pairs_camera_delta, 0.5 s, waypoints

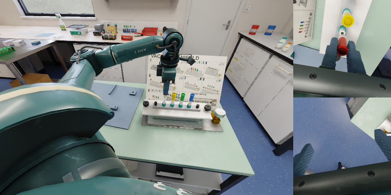R 356 7 99, 0 76 64, -68 -48 56, 110. L 84 -32 536, 0 76 65, -9 64 -76, 18. Base. Head 47 40. Camera 512, 0 -77 -64

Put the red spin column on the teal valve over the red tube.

R: position x=+0 y=+0 z=+0 rotation rx=+0.0 ry=+0.0 rz=+0.0 | L: position x=+0 y=+16 z=+15 grip=-17 | base forward=+0 left=+0 turn_left=+0.0 | head pan=-0.1 tilt=+0.0
